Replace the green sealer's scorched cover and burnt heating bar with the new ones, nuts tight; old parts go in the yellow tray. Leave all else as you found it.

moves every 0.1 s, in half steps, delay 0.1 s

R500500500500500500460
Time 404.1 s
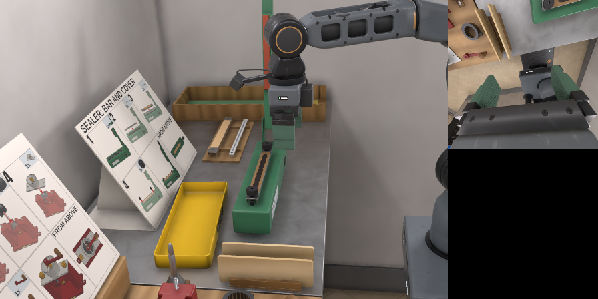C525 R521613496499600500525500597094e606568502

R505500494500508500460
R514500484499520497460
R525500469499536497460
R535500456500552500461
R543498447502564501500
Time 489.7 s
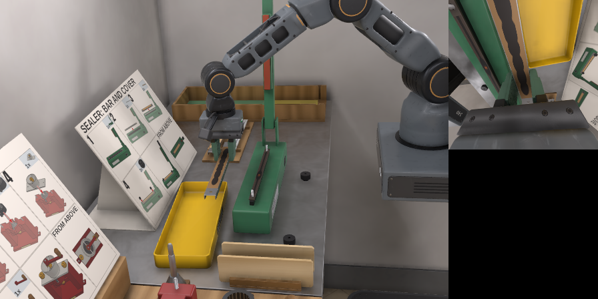C525 R486649552501600500401500517025e563563567

R408520450499494502500
R428526461499496502500
R453528477499498502500
R475530487
R490518493
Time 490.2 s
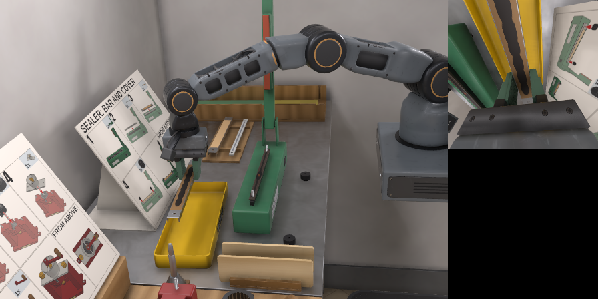C525 R467655542500600500401500514025e548589561

R496506498
hold
hold
R500516500
R500536500
R500558500
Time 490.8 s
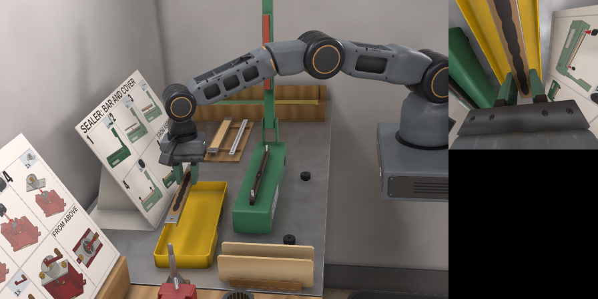C525 R466659541500600500401500514025e546594560

R500570500
R502570501
R500558500
R499540502
R499528502500500500513
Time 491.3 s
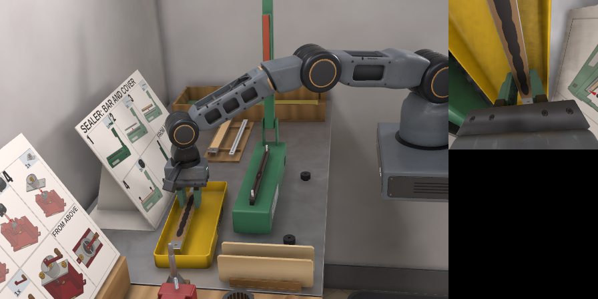C525 R466674541500600500401500514025e545601560

R500514500
hold
hold
hold
hold
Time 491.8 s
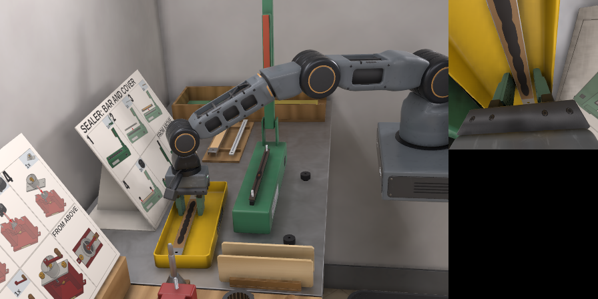C525 R466678541500600500401500514038e544603560

hold
hold
R500480500
R500460500500500500508
R500434500
R504416502500502500500
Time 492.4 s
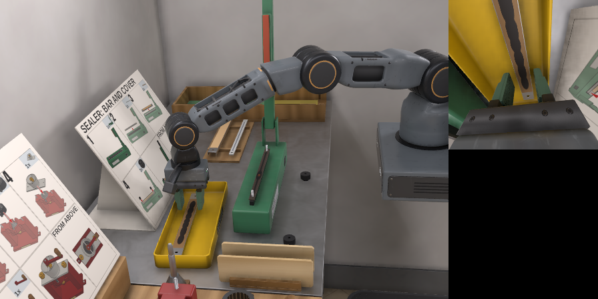C525 R466673541500600500401500514038e545601560

R516404507
R535408516500504500500
R557428525500504500500
R579448535500504500500
R595464542501504498500
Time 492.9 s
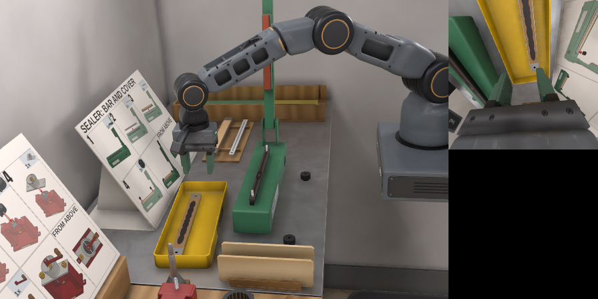C525 R475651545499600500401499516046e552579562

R602472546501504498500
R601478543501504498500
R598478541501504498500
R584482538501504498500
R569484531
